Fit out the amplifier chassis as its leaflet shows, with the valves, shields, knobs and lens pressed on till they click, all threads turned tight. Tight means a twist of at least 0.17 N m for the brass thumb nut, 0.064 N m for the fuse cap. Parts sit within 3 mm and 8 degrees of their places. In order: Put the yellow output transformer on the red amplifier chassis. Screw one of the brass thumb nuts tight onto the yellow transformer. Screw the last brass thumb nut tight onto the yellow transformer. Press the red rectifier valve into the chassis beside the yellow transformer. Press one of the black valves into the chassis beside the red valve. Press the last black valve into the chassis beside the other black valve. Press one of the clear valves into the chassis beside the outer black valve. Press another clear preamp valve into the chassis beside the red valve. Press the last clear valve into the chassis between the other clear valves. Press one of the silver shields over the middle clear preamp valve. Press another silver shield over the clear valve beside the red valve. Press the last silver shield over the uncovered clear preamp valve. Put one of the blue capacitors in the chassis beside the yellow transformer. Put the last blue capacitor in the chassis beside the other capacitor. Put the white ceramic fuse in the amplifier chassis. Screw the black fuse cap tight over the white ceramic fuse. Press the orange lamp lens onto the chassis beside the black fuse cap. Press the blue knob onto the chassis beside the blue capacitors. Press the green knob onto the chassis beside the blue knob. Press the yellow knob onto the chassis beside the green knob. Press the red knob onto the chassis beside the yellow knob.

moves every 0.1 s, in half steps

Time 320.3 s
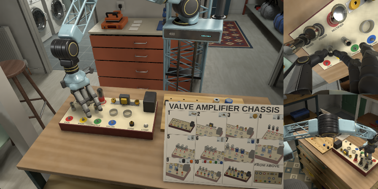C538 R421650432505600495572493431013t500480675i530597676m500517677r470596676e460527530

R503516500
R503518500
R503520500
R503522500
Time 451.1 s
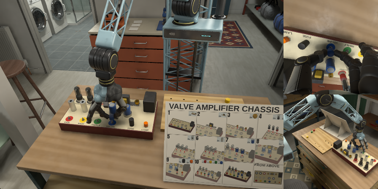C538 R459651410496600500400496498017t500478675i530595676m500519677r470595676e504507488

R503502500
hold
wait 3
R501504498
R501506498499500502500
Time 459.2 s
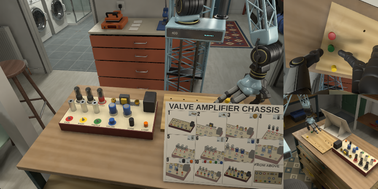C538 R614660427496600500401496490046t500464676i530625657m500534678r470625657e589495479

hold
hold
R497504498
R497506498
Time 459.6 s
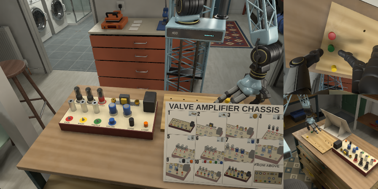C538 R614660427495600500401496490046t500464676i530625657m500534678r470625657e589495479

hold
hold
hold
R499516494498500499500
R497528490
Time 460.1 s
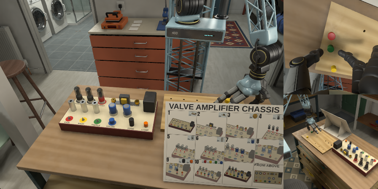C538 R613661426496600500401496490046t500464676i530625657m500534678r470625657e589495479

R498530493500498497500
R499524494
R498514499500500500500
hold
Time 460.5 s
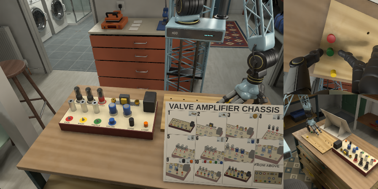C538 R613666426497600500401497489046t500464676i530625657m500534678r470625657e589499476

hold
R500504497
Rt500501500m500499500
Rt500505500m500495500
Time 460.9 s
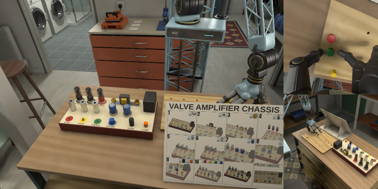C538 R613666426497600499401497489045t500465676i530625657m500533678r470625657e589499476

Rt500508500m500492500
Rt500511500m500489500
Rt500511500m500489500
Rt500501500m500499500
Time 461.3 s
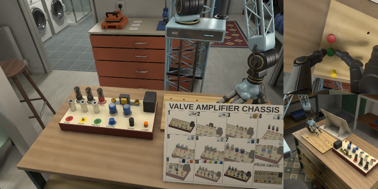C538 R613666426497600499401497489023t500476676i530625657m500522678r470625657e589499476

Rt500508498i500497503m500487496r500497503
Rt500520492i500493506m500470486r500493506
Rt500531486i500493506m500456476r500493506
Rt500531485i500492506m500457475r500492506
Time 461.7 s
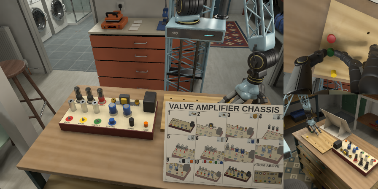C538 R613666426497600499401496489018t500478675i530619662m500519677r470618662e589499476

Ri500492506m500456475r500492506
Rt500530485i500492506r500492506
Ri500492505r500492505
Ri500492505r500492505
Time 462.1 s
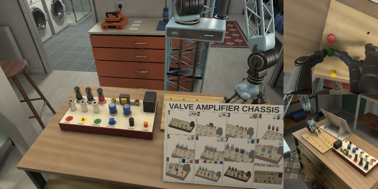C538 R613666426497600499401496489017t500478675i530608670m500519677r470608670e589499476

Ri500492505r500492505
Ri500492504r500492505
hold
hold
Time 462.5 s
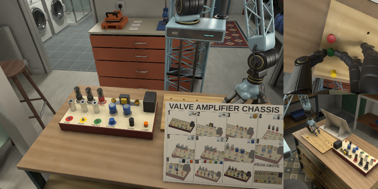C538 R613666426497600499401496489017t500478675i530599674m500519677r470600675e589499476

Ri500495502r500499500
hold
R500500497
R500482497r500497501
R497460498
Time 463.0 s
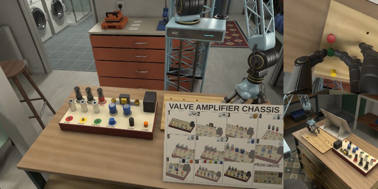C538 R613664426497600499401497489017t500478675i530595676m500519677r470598675e589497477

R484436498e474444546
R470420496r500498501
R447418493
R425426491
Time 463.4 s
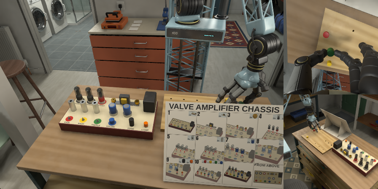C538 R606648425496600499401496489017t500478675i530595676m500519677r470595676e581487485

R406442489
R396456489
R392470488
R390480487e439474531
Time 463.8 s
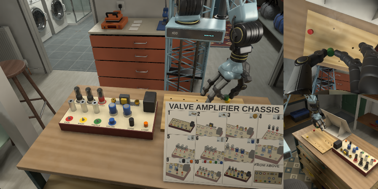C538 R585637424497600499401497489017t500478675i530595676m500519677r470595676e568480492

R388490487e439480525
R385494487
R386498489
R389502488
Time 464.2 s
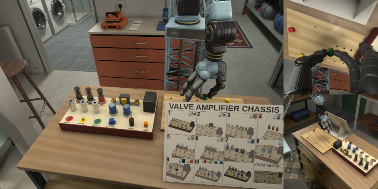C538 R561635422497600499401497489017t500478675i530595676m500519677r470595676e555479494

R391502490
R392502488500500503500
R393500489e442498518
R398500490
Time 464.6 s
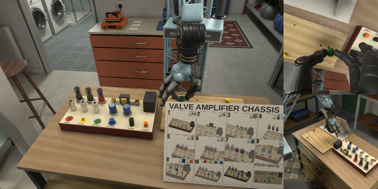C538 R535635420497600499401497489017t500478675i530595676m500519677r470595676e544480495

R401498493
R399498491
R389502488
R383504489
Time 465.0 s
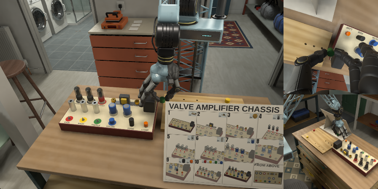C538 R513634418496600499401496489017t500478675i530595676m500519677r470595676e534483496

R383504489e422522512
R386502489e420526510
R392500488e423528510
R389500488e426532510
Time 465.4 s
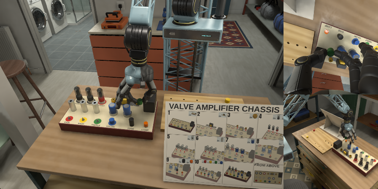C538 R489634416497600499401496489017t500478675i530595676m500519677r470595676e521487496

R388502490e426536510
R388502490e425538507
R391504490e427542505
R391510490500500503500e426550503
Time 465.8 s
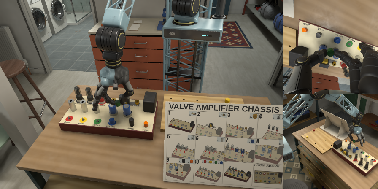C538 R464634414497600499401497489017t500478675i530595676m500519677r470595676e509495497

R391524490
R399538491
R424556493
R448566494
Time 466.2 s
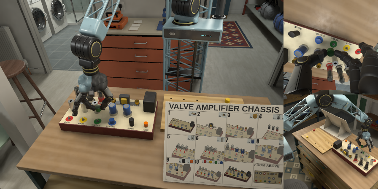C538 R443641413496600500401496489017t500478675i530595676m500519677r470595676e498506494

R475556496
R493536499
R503520500
R503512500
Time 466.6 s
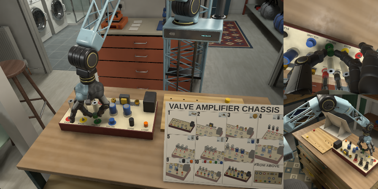C538 R439650413496600499401496489017t500478675i530595676m500519677r470595676e495512492

R503508500
R503504500
hold
hold
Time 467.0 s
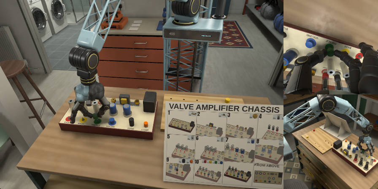C538 R439651413496600499401496489017t500478675i530595676m500519677r470595676e495513491

hold
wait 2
R504500498
R506500499
R507500501
